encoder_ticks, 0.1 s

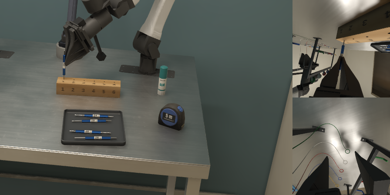R joints 1 7 97 79 92 3, 308 -299 977, -5 -3 -100, 4 100 -3, 75. L joints 46 -24 147 -1 90 0, 293 61 947, 59 -61 -53, 71 70 -1, 7. Camera 1689 395 1531, -90 -5 -43, -10 99 9
2057,2125,3148,2951,3091,2083,75,2568,1771,3722,2037,3073,2053,7

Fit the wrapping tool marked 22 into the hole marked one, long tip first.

2057,2125,3148,2951,3091,2083,75,2568,1778,3737,2015,3073,2053,0
